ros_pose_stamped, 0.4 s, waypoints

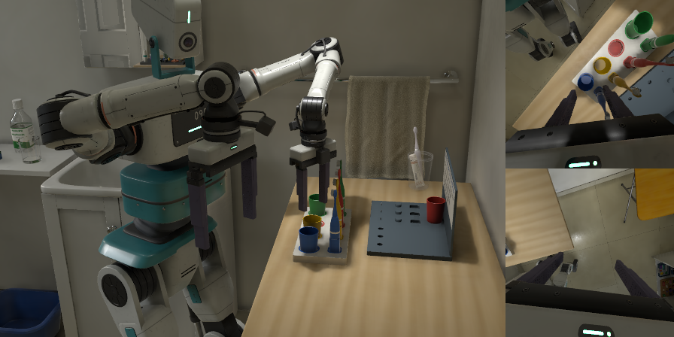R 497 -353 344, 0 0 -100, 0 -100 0, 128. L 366 183 158, -1 1 -100, 26 97 0, 66. Base. Camera 1112 -1115 816, -55 76 -35, 82 58 -4
right_pose: {position: {x: 0.4974, y: -0.3527, z: 0.3442}, orientation: {x: -1.000, y: 0.000, z: 0.000, w: 0.000}}
right_gripper: {position: 0.1280}
left_pose: {position: {x: 0.3661, y: 0.1825, z: 0.1580}, orientation: {x: -0.129, y: -0.992, z: -0.003, w: 0.005}}
left_gripper: {position: 0.0660}
base: {forward: 0.0000, left: 0.0000, turn_left: 0.000}

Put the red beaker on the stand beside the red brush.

right_pose: {position: {x: 0.4975, y: -0.3526, z: 0.3445}, orientation: {x: -1.000, y: 0.000, z: 0.000, w: 0.000}}
left_pose: {position: {x: 0.3955, y: 0.2295, z: 0.2317}, orientation: {x: -0.085, y: -0.996, z: -0.009, w: -0.008}}
